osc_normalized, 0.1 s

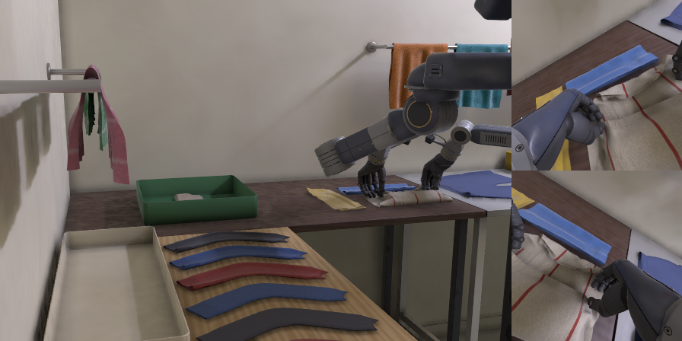R 584 -118 25, -11 19 -98, 99 0 -11, 18, tips 15 30 125, 21 63 126, 4 64 125, -12 64 122, -27 66 110. L 582 76 24, -10 -19 -98, -99 -7 11, 7, tips 16 -39 122, 21 -59 124, 4 -63 125, -13 -59 122, -28 -61 109. Base. Camera -1135 972 468, 95 -25 -19, -26 -97 0

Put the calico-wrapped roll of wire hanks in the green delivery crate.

[0.018, -0.005, 0.046, 0.014, -0.022, -0.006, 0.62, 0.000, 0.000, 0.000, 0.000, 0.000, 0.000, 0.000, 0.000, 0.000, 0.000, 0.000, 0.000, 0.000, 0.000, 0.000, 0.018, 0.006, 0.046, -0.011, -0.021, 0.000, 0.78, 0.000, 0.000, 0.000, 0.000, 0.000, 0.000, 0.000, 0.000, 0.000, 0.000, 0.000, 0.000, 0.000, 0.000, 0.000, 0.000, 0.000, 0.000]
